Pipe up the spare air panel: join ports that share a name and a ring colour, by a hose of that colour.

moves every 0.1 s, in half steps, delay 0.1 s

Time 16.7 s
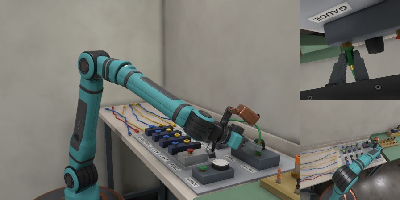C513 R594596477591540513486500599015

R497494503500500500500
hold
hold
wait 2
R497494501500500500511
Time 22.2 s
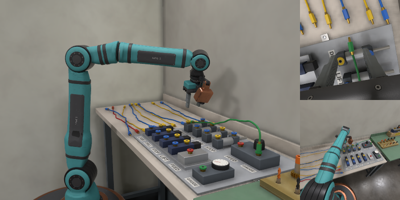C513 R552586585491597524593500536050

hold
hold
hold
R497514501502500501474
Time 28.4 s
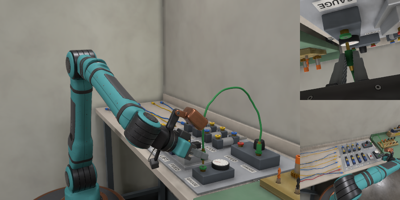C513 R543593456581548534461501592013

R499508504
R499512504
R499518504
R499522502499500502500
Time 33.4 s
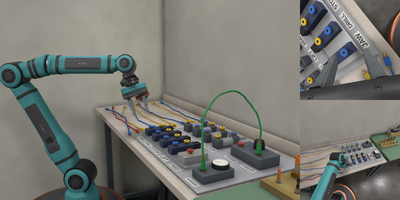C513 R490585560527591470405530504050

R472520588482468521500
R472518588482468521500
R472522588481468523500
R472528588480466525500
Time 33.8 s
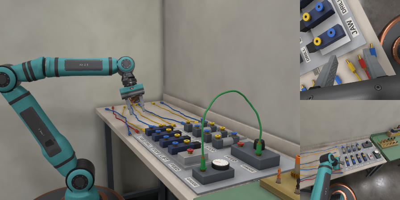C513 R485588574524590463403518483050

R472534586483468523500
R479544563487476519500
R489550536493484514500
R494542515
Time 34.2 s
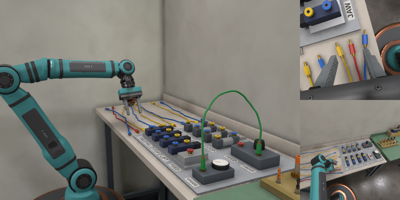C513 R481593587520588458407504464050

hold
hold
R499502502500500500500
hold
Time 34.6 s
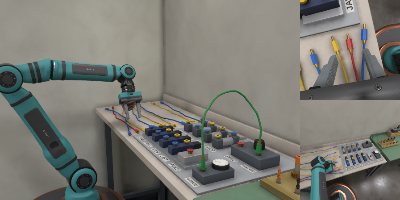C513 R480599588518588457408500461050

hold
R505512493500502500474
R507528486498502499500
R511546476496502499500
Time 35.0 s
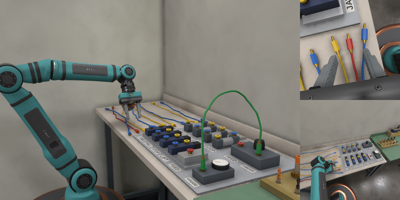C513 R480599588518588457408500461047

R512554473496502499500
R512554473
R511546476498502499500
R508538479
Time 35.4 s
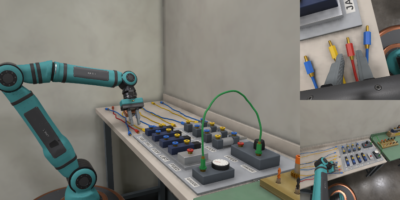C513 R482607584518587455407500462024

R506530483
R504520489
hold
hold
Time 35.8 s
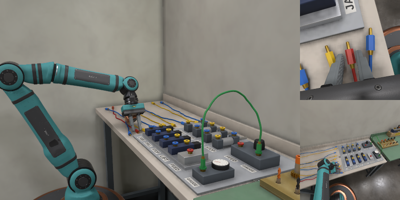C513 R484613581518587454407500463024

hold
R497498501500500500476
hold
hold
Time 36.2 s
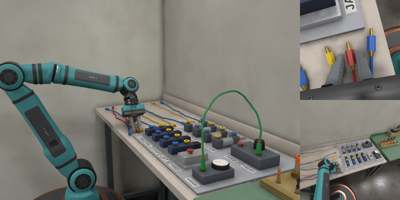C513 R484614581518587454407500463016

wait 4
R500500500
R501500498
hold
hold
R500500500
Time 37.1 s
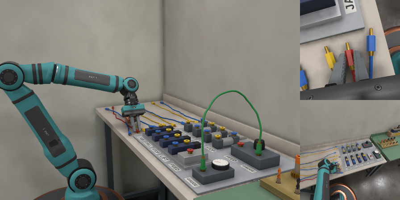C513 R484614581518587454407500463015

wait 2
R500476500501500498500
R502452494503502497500
R512428474511508489500
R523418451518516481500
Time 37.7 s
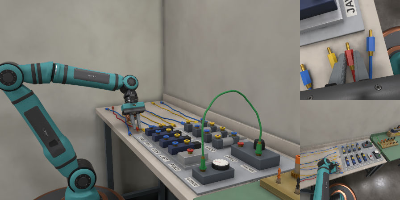C513 R484609580519588455407501463015

R530428436524522475500
R533448429527526474500
R533466429529526473500
R535476428529526473500
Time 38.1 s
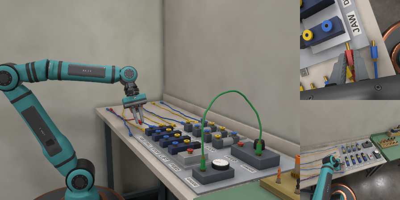C513 R489599570525590465404517476015

R535480428529526474500
R535480428530526477500
R535480428532526478500
R534480427532526478500
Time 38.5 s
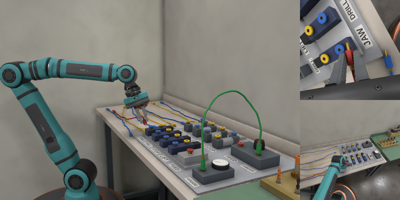C513 R495596559533592477406533494015

R534480425532528478500
R536478421536530479500
R540478417540530479500
R541478413542530479500
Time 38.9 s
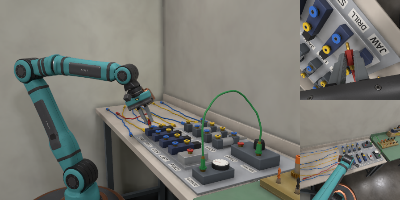C513 R500592547541590490411543517015

R546476406546532479500
R549472397551536478500
R553470387557538479500
R558466372567542480500
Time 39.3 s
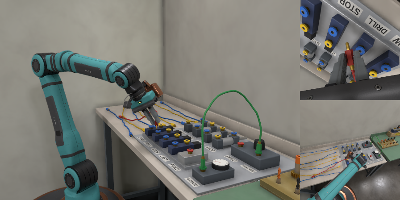C513 R508589532551586505422544544015

R565464360577544482500
R570462351585544485500
R573464350587542485500
R573476361575536483500
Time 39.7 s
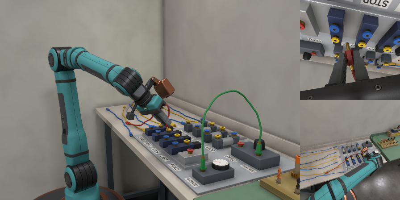C513 R519583509563573526440524577015

R573494380561530480500
R570516404543526477500
R564532426527522478500
R548542452514516484500
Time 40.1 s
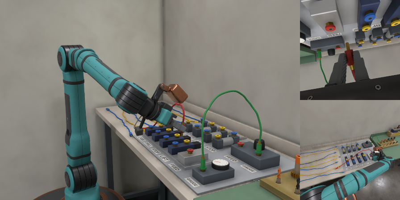C513 R531583489575555536456501590015

R529544474506510489500
R512532490
R503516499
hold
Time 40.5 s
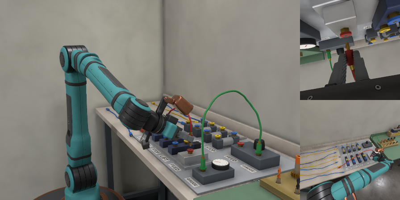C513 R536589484580549534461500592015

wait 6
R497496503
hold
hold
R497502503503500499500
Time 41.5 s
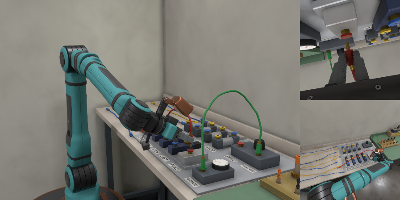C513 R536590484580549534461500592015

R496504505503500497500
R496506505
R497506503
R499508504
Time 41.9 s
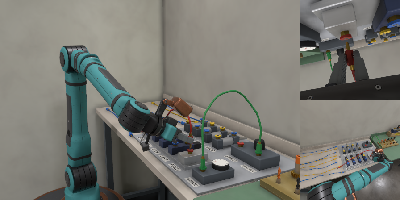C513 R536591485581548534462499592015

R499512502
R499516502
R499520502
R499528502499500504500
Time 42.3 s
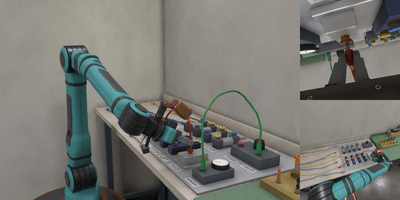C513 R536593485581547535461499592015

R500538504497500507500
R502538505497500509500
R502538505497500509500
hold
